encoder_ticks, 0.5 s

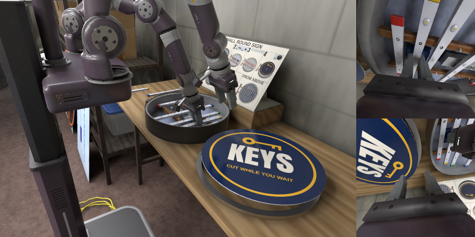R joints 12 4 61 89 47 7 -59, 456 -255 202, 38 1 -93, -1 100 1, 50. L joints -43 54 37 66 127 -16 -86, 442 -101 52, 32 0 -95, -1 100 0, 17. Torso joints 870. Base. Camera -86 -826 530, 45 76 -46, 87 -50 2
2187,2091,2747,3055,2586,2126,1381,50,1559,2666,2467,2793,3493,1867,1071,17,870,0,0,2048

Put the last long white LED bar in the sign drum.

2186,2088,2747,3059,2585,2126,1382,50,1559,2596,2451,2872,3514,1859,1053,27,870,0,0,2048
